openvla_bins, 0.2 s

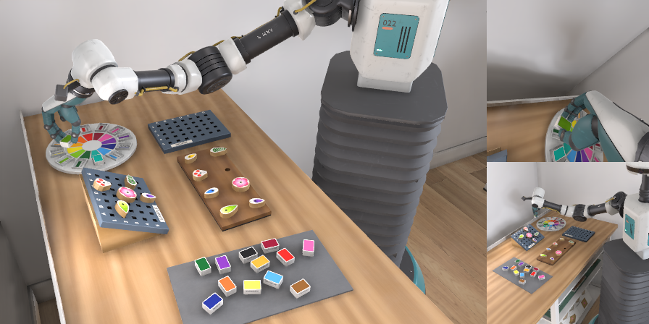R -412 -59 1078, 0 81 58, -96 -16 22, 18, tips 15 30 124, 23 64 125, 6 63 125, -10 43 56, -22 42 51. Base. Camera 703, 1 -81 -58

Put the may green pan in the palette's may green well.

107 121 150 127 153 146 8 128 128 128 128 128 128 128 128 128 128 128 128 128 128 128 128 128 128
